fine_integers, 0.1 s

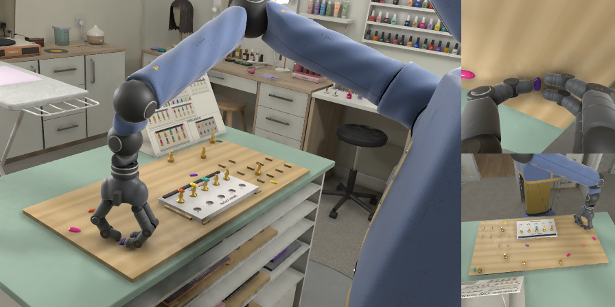R 704 130 815, 1 0 -100, -95 -31 -1, 16, tips 0 -19 158, 15 19 160, -15 19 159. Base. Camera 88 861 1443, 41 -83 -37, -88 -47 9
70380,13027,81540,-25381,18455,-78,1589,0,-1914,15776,1517,1938,15967,-1517,1911,15947,0,0,0

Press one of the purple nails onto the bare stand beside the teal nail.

70379,13028,81552,-25379,18453,-76,949,0,-1669,15862,1517,1538,16067,-1517,1511,16047,8,-3,-4
